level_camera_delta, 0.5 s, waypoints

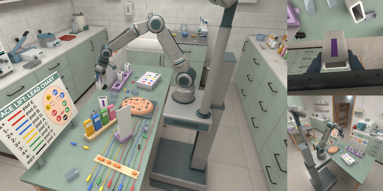R -331 608 1083, -40 91 9, -23 0 -97, 58. Base. Camera 831, -1 58 81, 100 1 0

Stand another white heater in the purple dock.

R574537661500503500490 B500500500
